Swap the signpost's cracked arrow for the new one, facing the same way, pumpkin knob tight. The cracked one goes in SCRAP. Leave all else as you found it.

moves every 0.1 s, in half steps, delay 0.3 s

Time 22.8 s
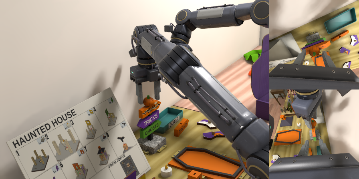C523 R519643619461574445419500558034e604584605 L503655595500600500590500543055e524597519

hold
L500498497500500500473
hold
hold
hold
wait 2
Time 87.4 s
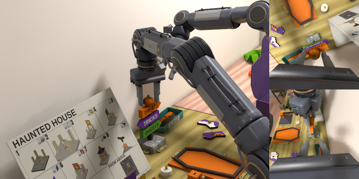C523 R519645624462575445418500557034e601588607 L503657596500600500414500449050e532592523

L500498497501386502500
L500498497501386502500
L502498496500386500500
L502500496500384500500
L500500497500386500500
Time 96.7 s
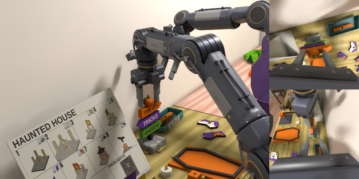C523 R519645624462575445418500557034e601588607 L503657596500600500582501558060e540591527

L500464497
L500448497
L501438492
L503438472e494478477
L504444451e495456453
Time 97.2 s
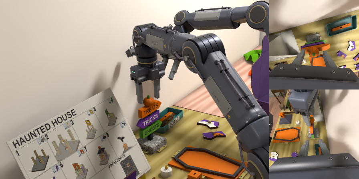C523 R519645624462575445418500557034e601588607 L503653596500600500582500558060e540590526

L505450427e500438433
L506452418e504438425
L505464429
L504476451
L501488473
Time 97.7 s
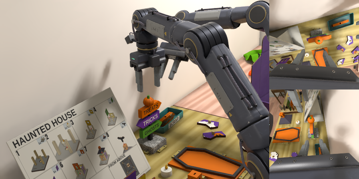C523 R519645624462574445418500557034e601588607 L503638585500600500582500558060e540581517

hold
hold
hold
hold
hold
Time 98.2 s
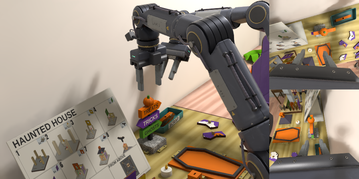C523 R519645624462575445418501557034e601588607 L504634576500600500582500558060e541574507

hold
hold
hold
hold
hold
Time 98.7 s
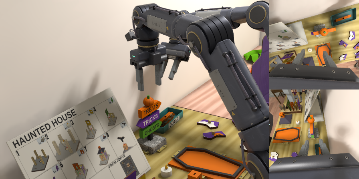C523 R519645624462575445418500557034e601588607 L504634576500600500582500558060e541574507

done
